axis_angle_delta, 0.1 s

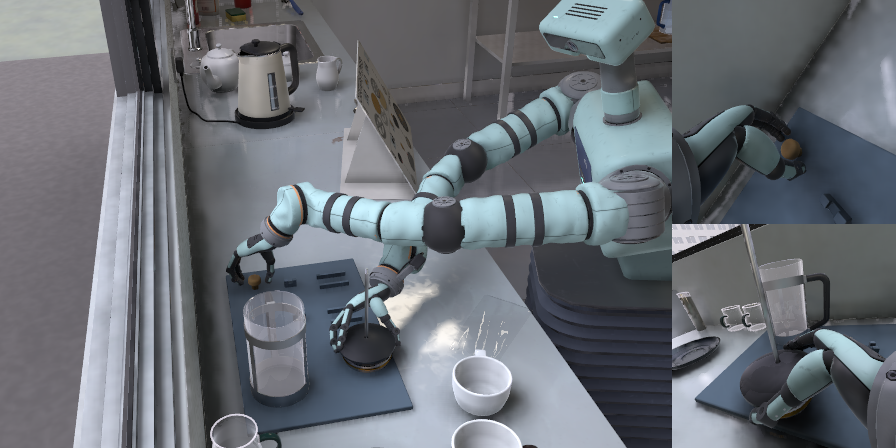R 537 346 41, -19 81 -55, 96 27 8, 81, tips 14 -13 101, 18 88 105, 4 91 104. L 776 160 34, 0 0 -100, -100 -7 0, 41, tips 13 -13 105, 20 -66 105, 5 -66 105. Base. Camera 460 1330 889, 11 -85 -52, -99 -11 -2

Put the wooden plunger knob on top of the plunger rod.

right position: -0.1 0.0 -0.1; rotation: -0.65 0.74 0.17 0.2; gripper: 7.5; thumb: -0.1 0.2 0.1; index: -0.3 -0.4 0.1; middle: 0.0 -0.4 0.0
left position: 0.0 0.0 0.0; gripper: 3.2; thumb: 0.0 -0.5 0.0; index: 0.0 0.5 0.0; middle: 0.0 0.4 0.0
base: 0.0 0.0 0.0
